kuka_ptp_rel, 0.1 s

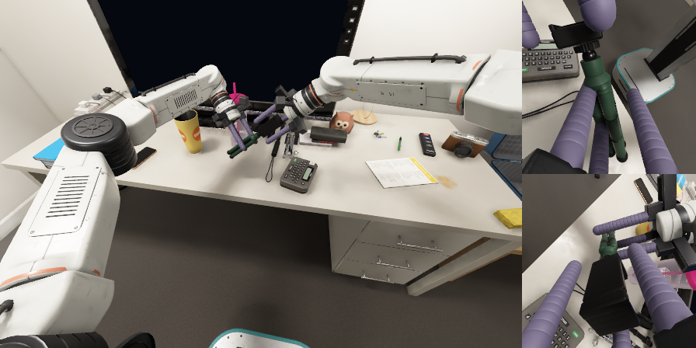R joints 125 17 50 77 12 -58 33, 681 93 235, -1 73 -68, -3 68 73, 66. L joints 99 29 77 50 18 -132 -28, 669 154 175, -50 -59 -63, -87 33 37, 43. Torso joints 590. Camera 137 15 599, 69 12 -72, 17 -99 0

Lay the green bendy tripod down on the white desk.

R: PTP_REL {A1 -1.02, A2 1.15, A3 2.10, A4 0.54, A5 -3.08, A6 0.41, A7 -9.11}
L: PTP_REL {A1 0.02, A2 0.03, A3 0.00, A4 0.08, A5 -0.04, A6 0.06, A7 -0.01}
L: GRIP(34.1)
